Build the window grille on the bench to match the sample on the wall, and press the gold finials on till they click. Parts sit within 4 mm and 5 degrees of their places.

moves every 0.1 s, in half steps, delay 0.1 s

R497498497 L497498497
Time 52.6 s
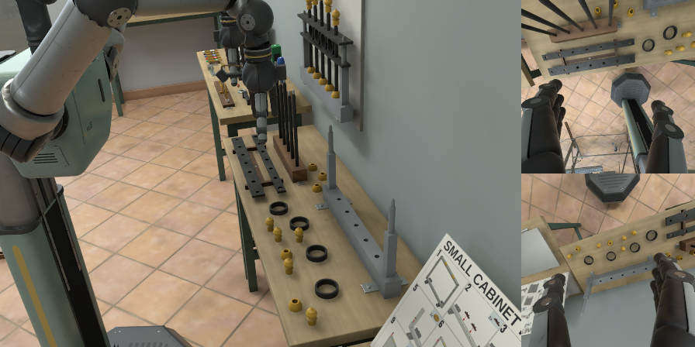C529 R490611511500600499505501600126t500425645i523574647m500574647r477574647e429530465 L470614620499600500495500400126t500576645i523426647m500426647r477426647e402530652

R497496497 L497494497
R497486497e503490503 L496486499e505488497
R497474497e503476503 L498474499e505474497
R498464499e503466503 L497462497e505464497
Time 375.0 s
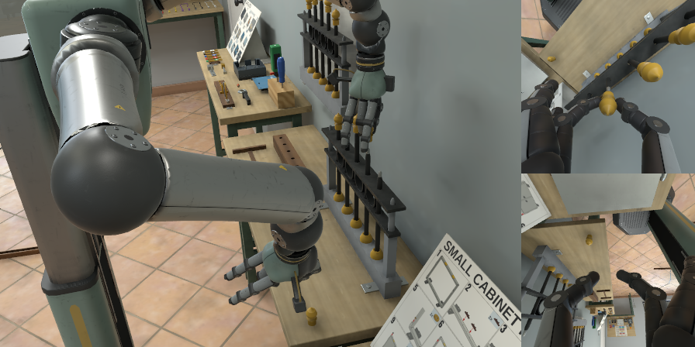C529 R496655428491587549402500481024t500478645i523602629m500520647r477603629e457553348 L549620509500600500556500583017t500518645i523422645m500483646r477422645e493526554

hold
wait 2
L496500501
hold
hold
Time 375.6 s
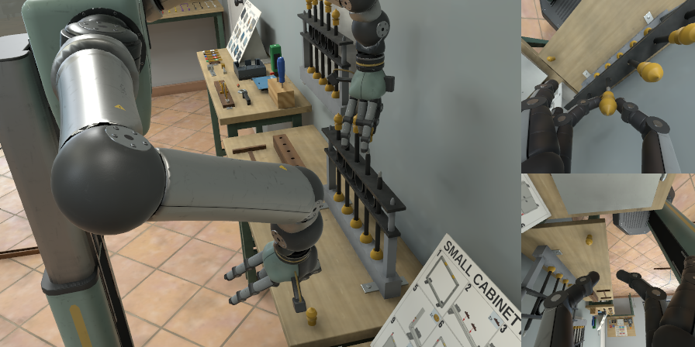C529 R496655428491587549402500481024t500478645i523602629m500520647r477603629e457553348 L549620509500600500556500583017t500518645i523422645m500483646r477422645e493526554

L497498503
hold
L497502503t500483493i500497499m500525488r500497498
L497510503t500474487m500538477r500496498
L497514503t500470484i500498499m500543472r500498499
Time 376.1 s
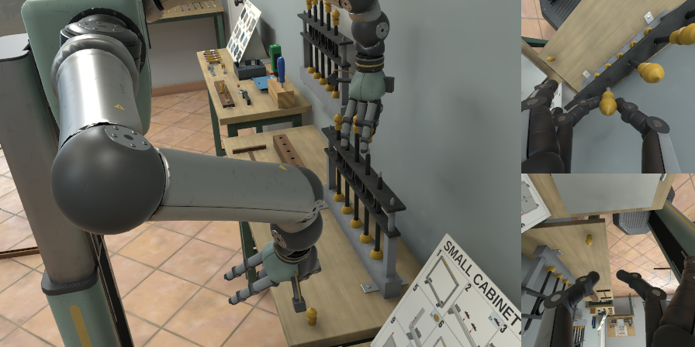C529 R496655428491587549402500481024t500478645i523602629m500520647r477603629e457553348 L549621509500600500556500583016t500518644i523421644m500484646r477421645e493526555

L497512503i500501500
L497510501i500502501r500502501
L496508501i500502501
L496508501m500543472r500502501
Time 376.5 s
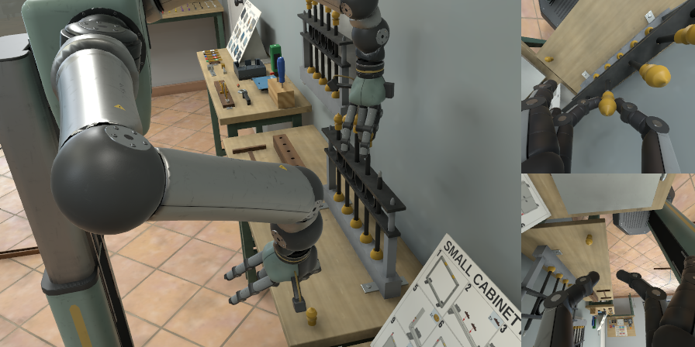C529 R496655428491587549402500481024t500478645i523602629m500520647r477603629e457553348 L549624509500600500556500583015t500517644i523421644m500484646r477420644e494528554

L497510501
L497508501
hold
hold
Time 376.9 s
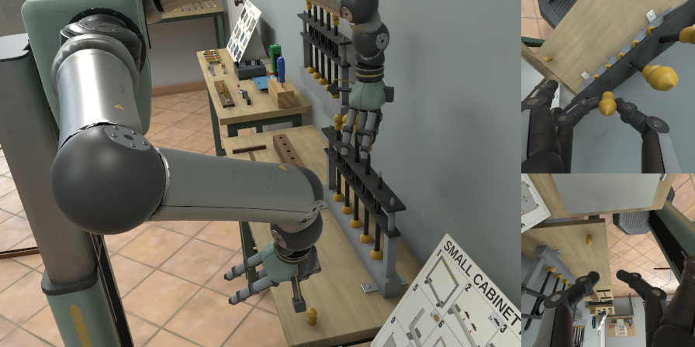C529 R496655428491587549402500481024t500478645i523602629m500520647r477603629e457553348 L549626509500600500556500583015t500517644i523422645m500484646r477422645e494530554

hold
hold
hold
L495496503
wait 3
L497506503
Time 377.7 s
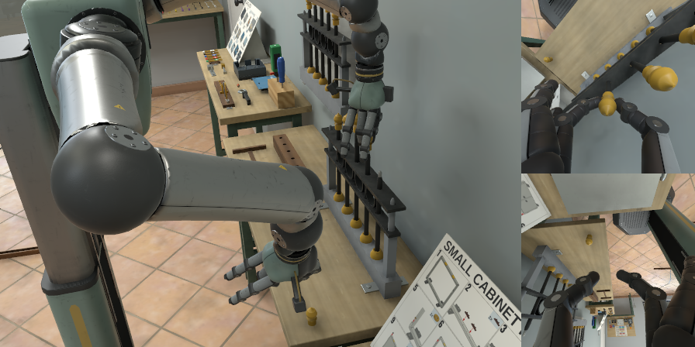C529 R496655428491587549402500481024t500478645i523602629m500520647r477603629e457553348 L549626509500600500556500583015t500517644i523422645m500484646r477422645e494530555

L497514503
L497518503
L496516501
L496512501
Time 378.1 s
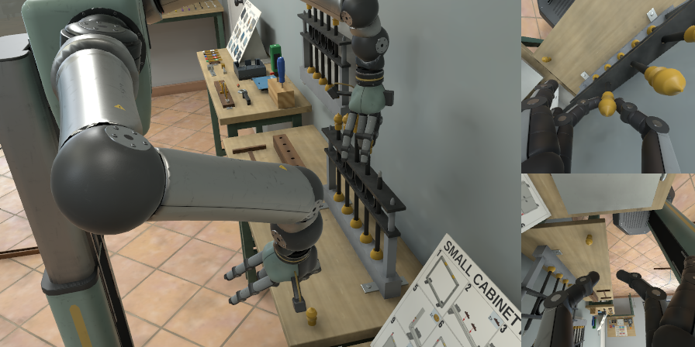C529 R496655428491587549402500481024t500478645i523602629m500520647r477603629e457553348 L549628509500600500556500583015t500516644i523422645m500484646r477422645e495531555

hold
L495510503
hold
Rt500498500m500502500 Lt500479490m500534481
Rt500495500m500505500 L495504503t500493497m500513495
Rt500494500m500506500 L495498503t500501500m500500501
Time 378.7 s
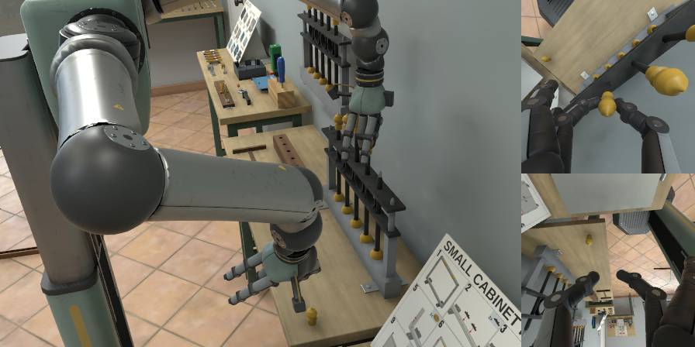C529 R496655428491587549402500481025t500478645i523602629m500520647r477603629e457553348 L549629509501600500556500583015t500516644i523422645m500484645r477422645e495532554

hold
Lm500499500
L493498502t500500499
L493494502t500502500m500498499
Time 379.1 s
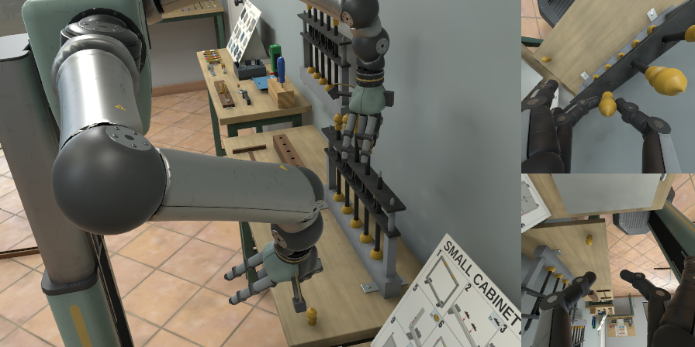C529 R496655428491587549402500481036t500472645i523602629m500526647r477603629e457553348 L549629509500600500556500583019t500519644i523422645m500482646r477422645e495531555

L496476501t500507500i500492496m500493499r500492496
L494456500t500510500i500486492m500492500r500486492
L471448497t500510501i500486492r500486492
L443454495t500505501i500487491m500497501r500487491e486454525
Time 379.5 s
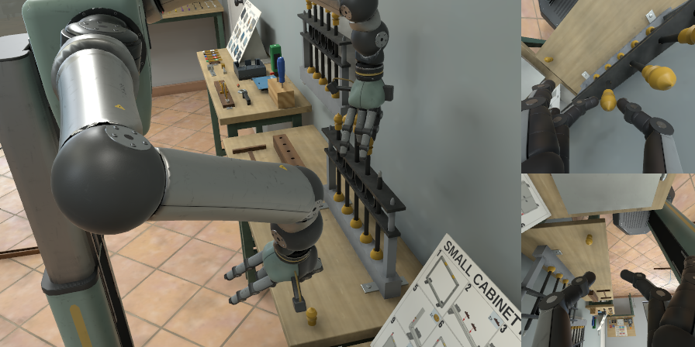C529 R496655428491587549402500481037t500472645i523602629m500526647r477603629e457553348 L549624509500600500556500583029t500524644i523416642m500477646r477416642e494528555

L419472498t500501501i500489492r500488491e482454536
L405496508i500491493e483472549
L413514538r500494495
L432522571i500496497
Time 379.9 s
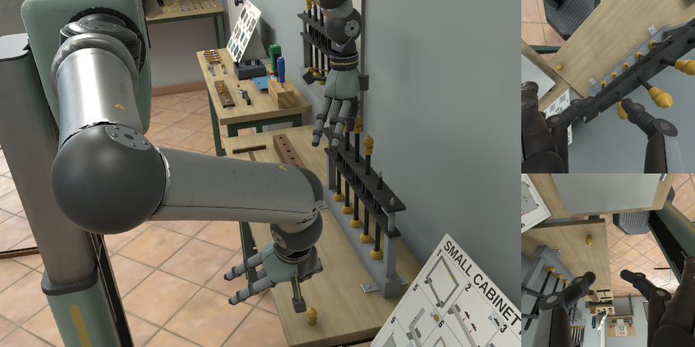C529 R496655428491586549402500481037t500472645i523602629m500526647r477603629e457553348 L533618508501600500556499583037t500529645i523401632m500474646r477401632e490520564

L442528587
L444530587r500499499
L442528585
L440528586e461512578
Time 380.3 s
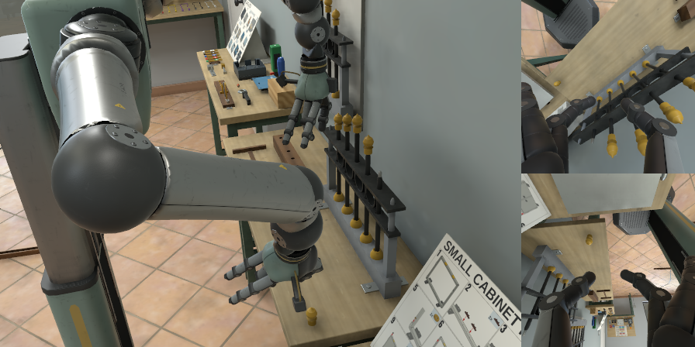C529 R496655428491587549402500481037t500472645i523602629m500526647r477603629e457553348 L519624525501600500556500583036t500528645i523397629m500474647r477398629e484522583

L442526587
L444526587
L444528587
L441530589
